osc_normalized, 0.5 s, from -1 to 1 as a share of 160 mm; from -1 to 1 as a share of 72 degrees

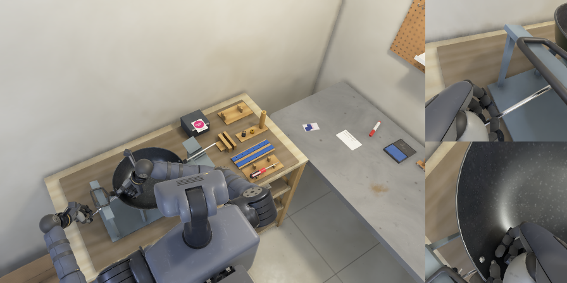R 534 113 166, 4 85 -52, 31 -50 -80, 4, tips 17 33 106, 18 61 108, 6 43 74, -10 40 66, -22 39 60. L 534 245 89, -28 -57 -77, -96 15 24, 0, tips 17 -41 105, 19 -56 107, 7 -45 63, -10 -43 56, -22 -41 51. Base. Camera -297 180 1478, 52 -33 -78, -51 -86 2

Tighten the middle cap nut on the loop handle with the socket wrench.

[-0.005, 0.009, -0.007, 0.000, 0.000, 0.000, 0.92, 0.000, 0.000, 0.000, 0.000, 0.000, 0.000, 0.000, 0.000, 0.000, 0.000, 0.000, 0.000, 0.000, 0.000, 0.000, -0.001, -0.033, 0.017, 0.000, 0.000, 0.000, 0.99, 0.000, 0.000, 0.000, 0.000, 0.000, 0.000, 0.000, 0.000, 0.000, 0.000, 0.000, 0.000, 0.000, 0.000, 0.000, 0.000, 0.000, 0.000]
